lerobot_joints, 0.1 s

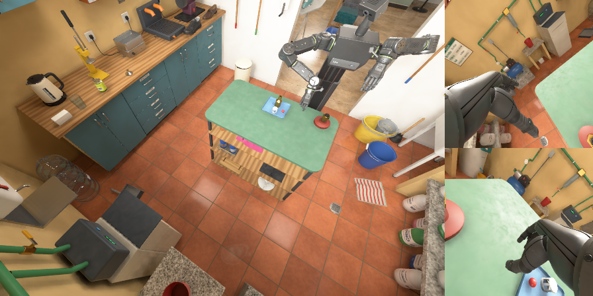R joints 87 53 -113 124 34 -66 92, 478 -176 971, 0 1 -100, 100 -4 0, 27, tips 13 12 104, 12 66 105, 6 36 62, -8 34 55, -18 33 50. L joints 131 18 -108 74 -78 71 -134, 590 32 1349, 0 0 -100, -99 17 0, 81, tips 13 10 103, 18 -89 104, 3 -90 105, -11 -90 102, -24 -88 86. Torso joints 819. Base. Camera 1669 -403 2045, -49 -19 -85, -36 93 0
{"right_j1.pos": 86.6, "right_j2.pos": 52.8, "right_j3.pos": -112.7, "right_j4.pos": 123.6, "right_j5.pos": 33.8, "right_j6.pos": -66.0, "right_j7.pos": 92.0, "right_grip.pos": 34, "right_thumb_x.pos": 12.8, "right_thumb_y.pos": 11.5, "right_thumb_z.pos": 104.4, "right_index_x.pos": 12.4, "right_index_y.pos": 66.2, "right_index_z.pos": 105.2, "right_middle_x.pos": 5.6, "right_middle_y.pos": 36.2, "right_middle_z.pos": 62.2, "right_ring_x.pos": -8.1, "right_ring_y.pos": 34.1, "right_ring_z.pos": 55.1, "right_little_x.pos": -17.7, "right_little_y.pos": 32.8, "right_little_z.pos": 49.6, "left_j1.pos": 131.1, "left_j2.pos": 17.6, "left_j3.pos": -107.5, "left_j4.pos": 74.1, "left_j5.pos": -77.6, "left_j6.pos": 71.0, "left_j7.pos": -134.2, "left_grip.pos": 100, "left_thumb_x.pos": 12.7, "left_thumb_y.pos": 10.3, "left_thumb_z.pos": 103.3, "left_index_x.pos": 17.7, "left_index_y.pos": -89.0, "left_index_z.pos": 104.3, "left_middle_x.pos": 3.3, "left_middle_y.pos": -89.5, "left_middle_z.pos": 105.3, "left_ring_x.pos": -10.5, "left_ring_y.pos": -90.1, "left_ring_z.pos": 102.1, "left_little_x.pos": -23.7, "left_little_y.pos": -87.9, "left_little_z.pos": 85.7, "t1.pos": 818.6, "forward.pos": 0.0, "left.pos": 0.0, "turn_left.pos": 0.0}

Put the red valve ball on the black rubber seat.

{"right_j1.pos": 85.2, "right_j2.pos": 61.5, "right_j3.pos": -113.8, "right_j4.pos": 122.4, "right_j5.pos": 31.4, "right_j6.pos": -63.5, "right_j7.pos": 91.6, "right_grip.pos": 34, "right_thumb_x.pos": 12.9, "right_thumb_y.pos": 10.9, "right_thumb_z.pos": 104.4, "right_index_x.pos": 12.5, "right_index_y.pos": 66.4, "right_index_z.pos": 105.2, "right_middle_x.pos": 5.6, "right_middle_y.pos": 36.7, "right_middle_z.pos": 61.7, "right_ring_x.pos": -8.1, "right_ring_y.pos": 34.0, "right_ring_z.pos": 54.9, "right_little_x.pos": -17.8, "right_little_y.pos": 33.1, "right_little_z.pos": 49.2, "left_j1.pos": 131.1, "left_j2.pos": 17.6, "left_j3.pos": -107.6, "left_j4.pos": 74.1, "left_j5.pos": -77.6, "left_j6.pos": 71.0, "left_j7.pos": -134.2, "left_grip.pos": 100, "left_thumb_x.pos": 12.6, "left_thumb_y.pos": 10.3, "left_thumb_z.pos": 103.3, "left_index_x.pos": 17.7, "left_index_y.pos": -89.0, "left_index_z.pos": 104.3, "left_middle_x.pos": 3.3, "left_middle_y.pos": -89.5, "left_middle_z.pos": 105.3, "left_ring_x.pos": -10.6, "left_ring_y.pos": -90.1, "left_ring_z.pos": 102.1, "left_little_x.pos": -23.7, "left_little_y.pos": -87.9, "left_little_z.pos": 85.7, "t1.pos": 819.0, "forward.pos": -0.1, "left.pos": 0.2, "turn_left.pos": 0.0}
